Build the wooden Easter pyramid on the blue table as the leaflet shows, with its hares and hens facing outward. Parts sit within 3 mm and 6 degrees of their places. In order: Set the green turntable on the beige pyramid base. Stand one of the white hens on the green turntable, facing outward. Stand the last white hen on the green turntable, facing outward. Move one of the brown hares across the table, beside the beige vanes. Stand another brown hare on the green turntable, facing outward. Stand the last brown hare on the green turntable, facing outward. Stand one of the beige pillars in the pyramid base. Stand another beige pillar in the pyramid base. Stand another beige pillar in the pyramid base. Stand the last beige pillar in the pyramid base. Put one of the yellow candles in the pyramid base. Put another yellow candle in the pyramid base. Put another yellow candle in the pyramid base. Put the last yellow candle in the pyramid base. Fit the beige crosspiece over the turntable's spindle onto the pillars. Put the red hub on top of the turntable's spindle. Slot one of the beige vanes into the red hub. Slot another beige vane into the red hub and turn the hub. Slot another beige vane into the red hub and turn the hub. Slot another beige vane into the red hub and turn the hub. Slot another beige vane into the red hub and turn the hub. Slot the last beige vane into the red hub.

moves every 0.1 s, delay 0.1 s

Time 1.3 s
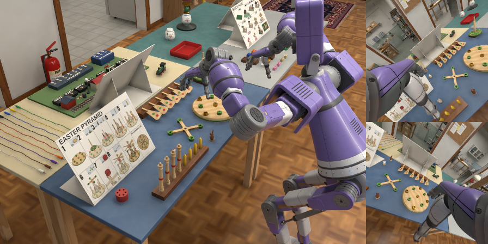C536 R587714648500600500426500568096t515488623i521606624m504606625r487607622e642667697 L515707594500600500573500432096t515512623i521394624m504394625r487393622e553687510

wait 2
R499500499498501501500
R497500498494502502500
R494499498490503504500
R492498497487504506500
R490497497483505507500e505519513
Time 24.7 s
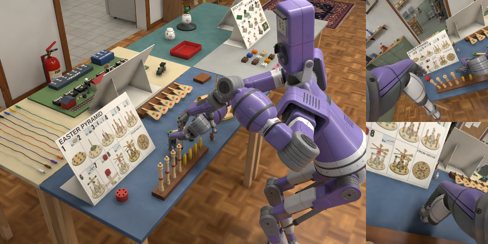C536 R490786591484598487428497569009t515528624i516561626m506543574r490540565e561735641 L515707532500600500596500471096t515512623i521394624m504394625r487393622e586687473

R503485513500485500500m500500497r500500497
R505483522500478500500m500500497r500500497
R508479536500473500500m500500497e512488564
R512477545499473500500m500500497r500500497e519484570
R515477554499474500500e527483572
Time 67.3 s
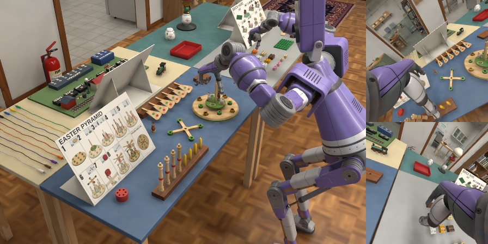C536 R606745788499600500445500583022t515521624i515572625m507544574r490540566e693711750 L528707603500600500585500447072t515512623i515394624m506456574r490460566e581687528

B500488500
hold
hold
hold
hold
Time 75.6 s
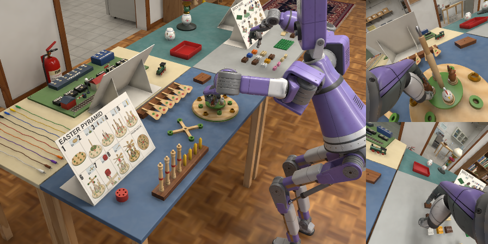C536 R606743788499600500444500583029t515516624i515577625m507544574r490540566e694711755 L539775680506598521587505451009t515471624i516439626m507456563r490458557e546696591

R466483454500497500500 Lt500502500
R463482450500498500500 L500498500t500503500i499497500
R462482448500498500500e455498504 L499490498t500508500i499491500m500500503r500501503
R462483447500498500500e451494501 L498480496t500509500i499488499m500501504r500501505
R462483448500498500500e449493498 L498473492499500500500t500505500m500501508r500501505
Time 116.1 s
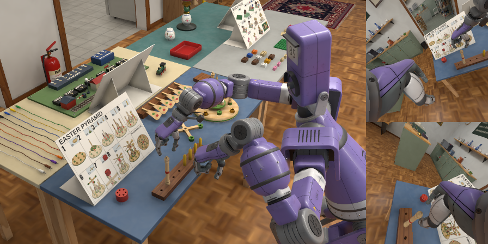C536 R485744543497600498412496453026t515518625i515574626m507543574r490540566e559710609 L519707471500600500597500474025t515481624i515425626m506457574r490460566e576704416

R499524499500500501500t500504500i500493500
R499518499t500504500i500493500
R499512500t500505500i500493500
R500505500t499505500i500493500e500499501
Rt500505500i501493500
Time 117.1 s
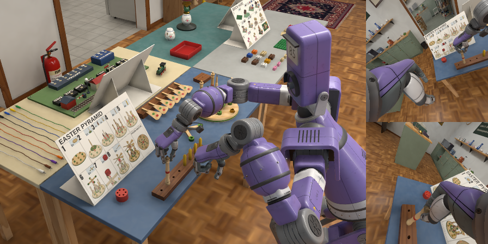C536 R484754542496600498412495453007t515529625i516557627m507543574r490540566e559715609 L519707471500600500597500474025t515481624i515425626m506457574r490460566e576704416

Rt501511498i501490497m500500497r500500497
R500498500t501510498m500500497r500500497
R500490500m500500497r500500497
R500481501
R501480507i502489496m500500497r500501497
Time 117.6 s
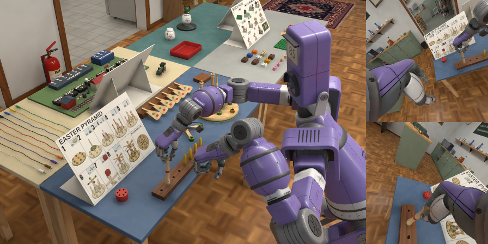C536 R484753542496600498412496453005t515530625i516557626m507544569r490540561e559715609 L519707471500600500597500474025t515481624i515425626m506457574r490460566e576704416

R502482517
R507482536m500500497r500501497
R512482552
R517484562500501500500m500500497r500501498e527494546
R520488564e530496545
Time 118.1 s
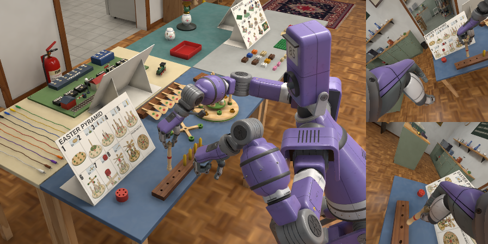C536 R487743556495600498412495453005t515530625i516557626m507544565r490542557e563711619 L519707471500600500597500474025t515481624i515425626m506457574r490460566e576704416

R523491565e536499545
R525494564m500501499r500501500e538501541
R527495564e541501538
R529497563e541502533
R530498563500501499500e543501530
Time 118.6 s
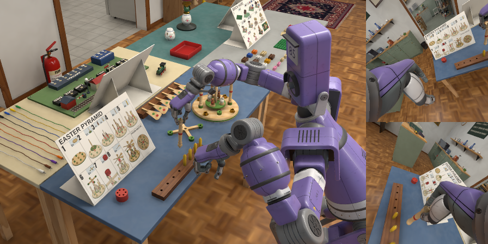C536 R499738588495600498412495453006t515530625i516557626m507545563r490543556e582711641 L519707471500600500597500474025t515481624i515425626m506457574r490460566e576704416

R531498562
R532499560
R533500560
R534501560
R535502560e543498512
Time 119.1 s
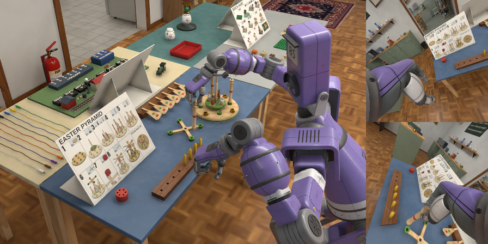C536 R515738619495600498411495454006t515530625i516557626m507545563r490543556e605712654 L519707471500600500597500474025t515481624i515425626m506457574r490460566e576704416

R535503558e541496509
R536503559500501499500e540494507
R537505557500501499500
R537504556
R535507552
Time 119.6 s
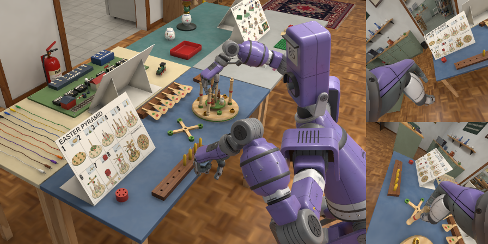C536 R533739650496600498411495455006t515530625i516557626m507545563r490543556e627711659 L519707471500600500597500474025t515481624i515425626m506457574r490460566e575705416

R531510545
R520513528500501499500
R511513515
R504510505
R501503502501500500500
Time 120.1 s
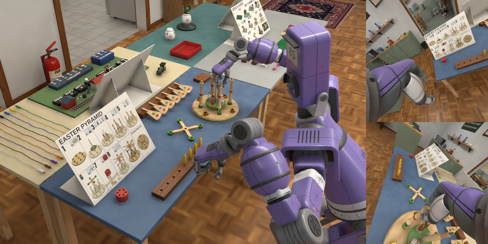C536 R547744669496600498410496456006t515530625i516557626m507545563r490543556e636711659 L519707471500600500597500474025t515481624i515425626m506457574r490460566e575705416

hold
hold
hold
hold
R500500499
hold
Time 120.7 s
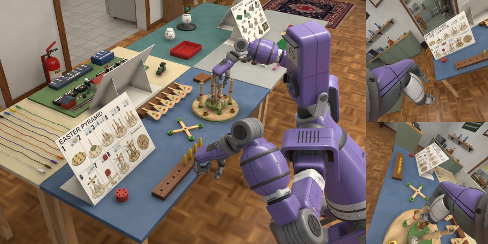C536 R547745669496600499410496456006t515530625i516557626m507545563r490543556e637711659 L519707471500600500597500474025t515481624i515425626m506457574r490460566e575705416

R500501499
hold
R500500500
hold
R500501500
R500503499500501499500
R501505499
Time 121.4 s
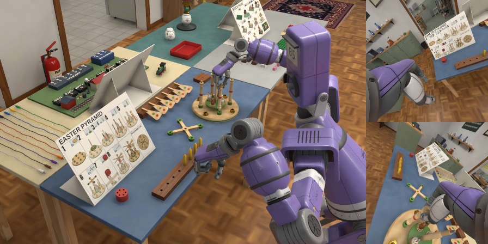C536 R547745669496600499410496456006t515530625i516557626m507545563r490543556e637711659 L519707471500600500597500474025t515481624i515425626m506457574r490460566e575705416

R500505500
R500506500
R500506500
R500506500
R500506500
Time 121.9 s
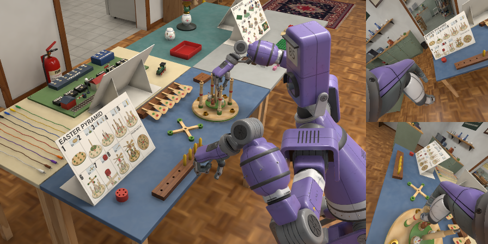C536 R547748669497600499410497457006t515530625i516557626m507545563r490543556e637711659 L519707471500600500597500474025t515481624i515425626m506457574r490460566e575705416

R500506500
R500504500
hold
hold
Ri501491497
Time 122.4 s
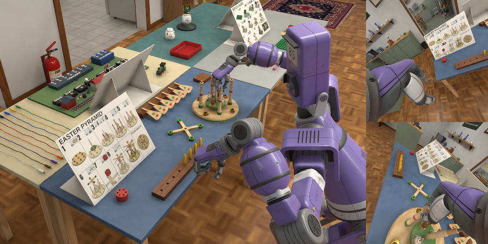C536 R547751669497600499410497457006t515530625i516557626m507545563r490543556e638711659 L519707471500600500597500474025t515481624i515425626m506457574r490460566e575705416

R500501500t500504499i500496499
Rt500499500i501500500
Ri500501500
Rt500498500i500501500
R500499500t500498500i499502500
R501490500t500496500i499504500
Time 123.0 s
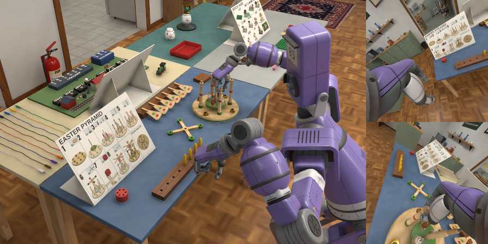C536 R547751669497600499410497457009t515528625i516559626m507545563r490543556e638712659 L519707471500600500597500474025t515481624i515425626m506457574r490460566e575705416

R501481500t500492499i499512499m500499505r500498504
R500478497501505500500t500489499i500515499m500499504r500499505
R500481493500510500500t500493500m499499508r500499505
R499483484500515500500t500498500i500505500m499500506r500499505
R497486473500517500500t500502500m500500506r500499505
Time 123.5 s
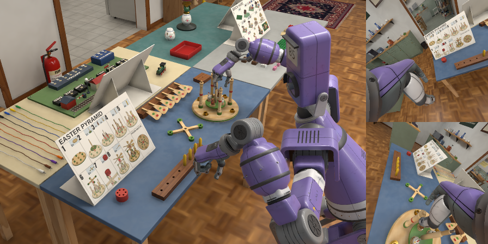C536 R547743668497600499407497463026t515517624i515574625m507543568r490542561e639710659 L519707471500600500597500474025t515481624i515425626m506457574r490460566e575705416

R492491457500519500500
R487495445500521501500
R481499438500521501500e485499502
R478502437499519501500
R476506439499517500500
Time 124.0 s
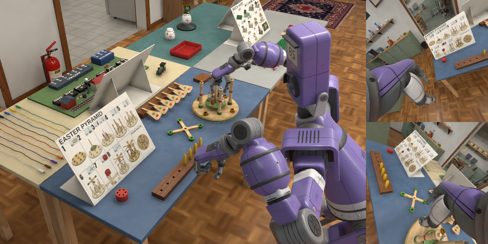C536 R542739646497600501400497496025t515519624i515575625m507543574r490541566e639709659 L519707471500600500597500474025t515481624i515425626m506457574r490460566e576704416

R474510439499516500500
R472511442499515500500
R470513441499515501500e432510486
R469515442500515501500e430509479
R469516443500515500500e428509470
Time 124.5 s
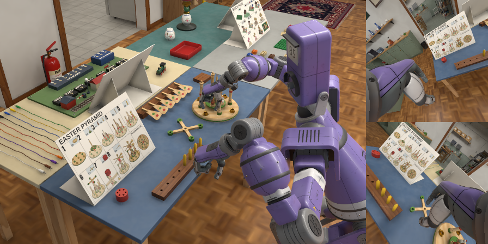C536 R529744615497600501403497523025t515519624i515575625m507543574r490541566e611714656 L519707471500600500597500474025t515481624i515425626m506457574r490460566e576704416

R469517445500515500500e432511463
R469518446500515500500e437511456
R468520447500516501500e442511449
R468522447500517501500e447511443
R473522454501518500500e457511444
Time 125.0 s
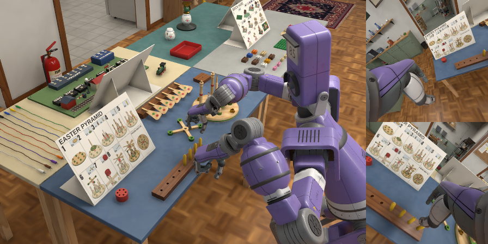C536 R513752587497600502413496549025t515519624i515575625m507543574r490541566e577719636 L519707471500600500597500474025t515481624i515425626m506457574r490460566e576704416

R479521465501518500500e469505453
R487519478500515501500e481501468
R493514489500511501500e489499480
R498508497500506501500e497500494
hold
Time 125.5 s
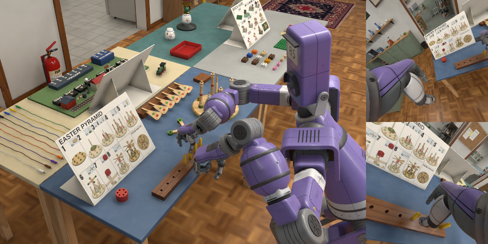C536 R503762571497600504430496571025t515519624i515575625m507543574r490541566e563721615 L519707471500600500597500474025t515481624i515425626m506457574r490460566e576704416

hold
hold
R499510501500500499500t500504500i500495500
R498520501
R498526501t500504500i500495500
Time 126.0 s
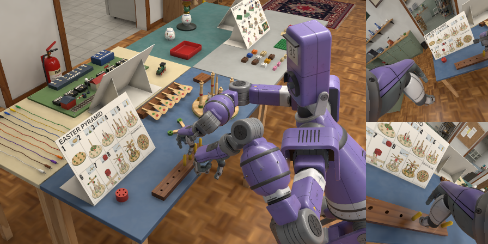C536 R503766571498600504431496573022t515521624i515572625m507543574r490541566e562722615 L519707471500600500597500474025t515481624i515425626m506457574r490460566e576704416

R499523501t500504500i500495500
R500518501i500495500
R500512501t500503500i500495500
Rt500504500i500495500
Ri500495500
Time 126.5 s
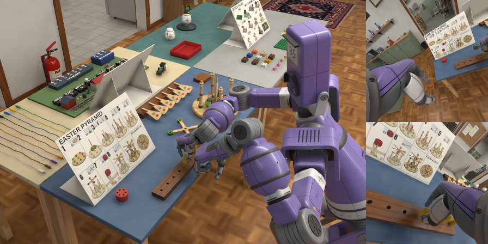C536 R502775571498600504431496573013t515526624i515565626m507543574r490541566e563727614 L519707471500600500597500474025t515481624i515425626m506457574r490460566e576704416

R500500500t499504500i500494500
Rt500504500i501494500
Rt500504500i501494500
Rt500504500i501494500
Rt500503499i500496498
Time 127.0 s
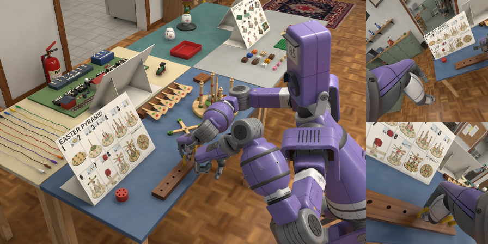C536 R502775571498600504431496573004t515531624i516557626m507543574r490541566e563728614 L519707471500600500597500474025t515481624i515425626m506457574r490460566e576704416

Rt500507498i501492497m500500498r500500498
R500499500t501509497i502492496m500500497r500500497
R500490500t501510497i502491497m500500497r500500497
R500478500m500500497r500500497e498486503
R503461503m500500497r500500497e497473506
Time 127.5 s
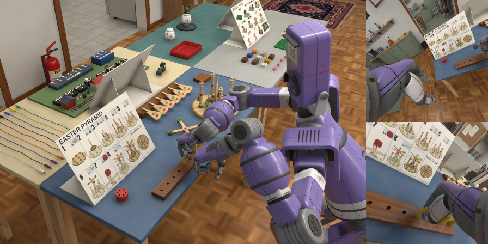C536 R502772571498600504431496573003t515532624i517556626m507543571r490541562e563727614 L519707471500600500597500474025t515481624i515425626m506457574r490460566e576704416

R506448508t501508498i501490497m500500497r500500497e499454512
R512441516e505439519
R518442525m500500497r500501497e515433526
R523446535500501499500e527436532 Le500501499
R526451543m500500497r500501498e537444536
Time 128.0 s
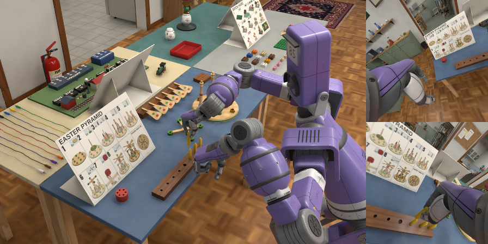C536 R508746579497600504431495573003t515532624i516556626m507544566r490542558e565703622 L519707471500600500597500474025t515481624i515425626m506457574r490460566e576704416

R527458549499501499500e543461538
R528464553i501491497m500501498r500501499e546479539
R527471556e547492537
R526474559e550497535
R526479561500501500500e550504531
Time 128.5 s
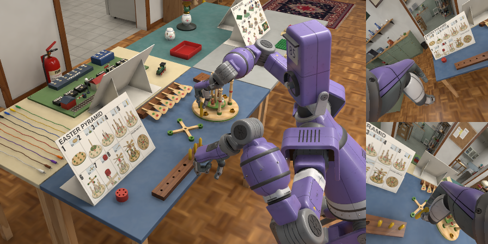C536 R522727605498600503432496573003t515532624i516556626m507545563r490543556e587686641 L519707471500600500597500474025t515481624i515425626m506457574r490460566e576704416

R526482562e552508528
R525487563e551510523
R524490564e548516519
R523493564e545518515
R523496565e542518511
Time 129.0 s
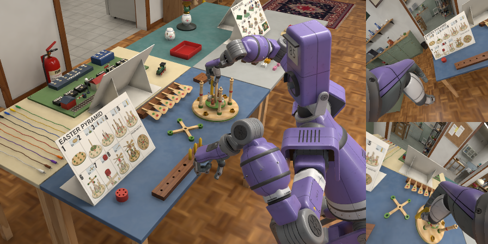C536 R535719637497600503433496574003t515532624i516556626m507545563r490543556e613691655 L519707471500600500597500474025t515481624i515425626m506457574r490460566e576704416

R522499565501501500500e539514507
R522503566
R522507566
R521511565
R520517563
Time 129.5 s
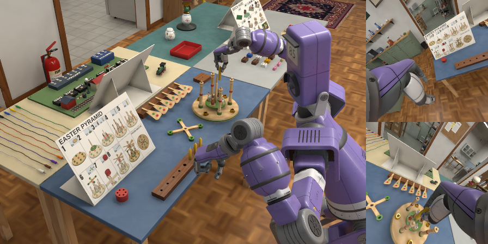C536 R546720671498600503433496574003t515532624i516556626m507545563r490543556e633699659 L519707471500600500597500474025t515481624i515425626m506457574r490460566e576704416

R519523561
R518532558500501500500
R516539553
R513549544
R509555533501501501500
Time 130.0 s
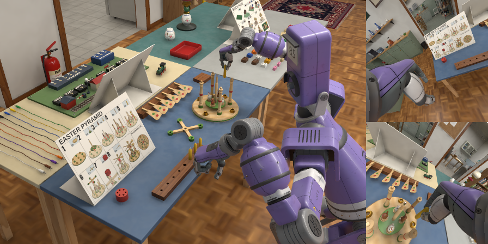C536 R555736701498600502434497575003t515532624i516556626m507545563r490543556e642705658 L519707471500600500597500474025t515481624i515425626m506457574r490460566e576704416

R506558523
R503555513
R501548506
R500538502
R500522500
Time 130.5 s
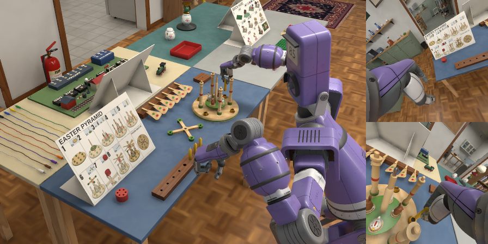C536 R558762710498600503434496575003t515532624i516556626m507545563r490543556e643709658 L519707471500600500597500474025t515481624i515425626m506457574r490460566e576704416

R500508500
hold
hold
hold
R499501499501500500500
R500503499502500501500
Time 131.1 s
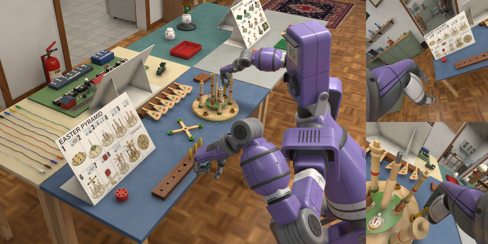C536 R558766710497600503434496575003t515532624i516556626m507545563r490543556e643710658 L519707471500600500597500474025t515481624i515425626m506457574r490460566e576704416

R500505499
R500506499
R500506500
R500506500
R500506500
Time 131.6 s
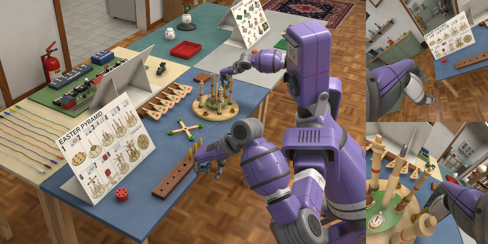C536 R558769710497600505434494575003t515532624i516556626m507545563r490543556e643710658 L519707471500600500597500474025t515481624i515425626m506457574r490460566e576704416

R500506500
R500506500
R500505500
hold
hold
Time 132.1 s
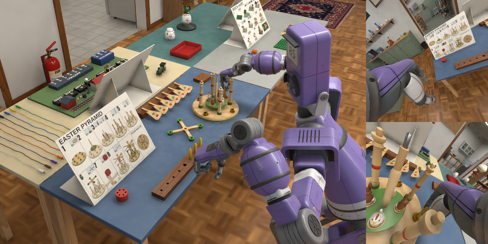C536 R558771710496600505434494575003t515532624i516556626m507545563r490543556e643710658 L519707471500600500597500474025t515481624i515425626m506457574r490460566e576704416

Rt501507498i501492497
R500502500t501503499i501497499
Rt500499500i500501500
Rt500499500i500501500
Rt500498500i500502500
R500498500t500498500i499502500
R500489500t500496500i499505500m500500501
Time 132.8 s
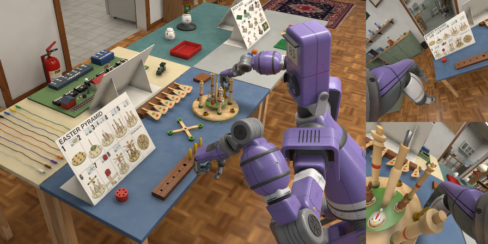C536 R558772710497600505434494575006t515530624i516558626m507545563r490543556e643710658 L519707471500600500597500474025t515481624i515425626m506457574r490460566e576704416

R500477499t500491500i499512499m500499505r500498505
R500458496t500488500i499515499m500499504r500499505
R499444493t500492500i500511500m500497505r500499505
R494436488t500498500m499500506r500499505
R487440481r500499505
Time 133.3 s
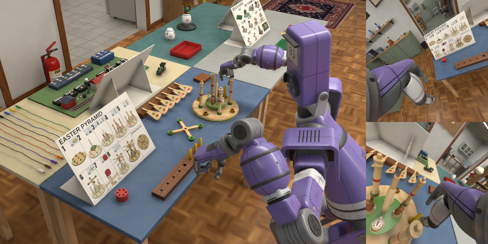C536 R558756708496600505434494575025t515518624i515573625m507543568r490541561e645709658 L519707471500600500597500474025t515481624i515425626m506457574r490460566e576704416

R478453470m500501504
R472465460
R467481451500499499500e475492502
R464492446e473492501 Le501500500
R464502443e471495499
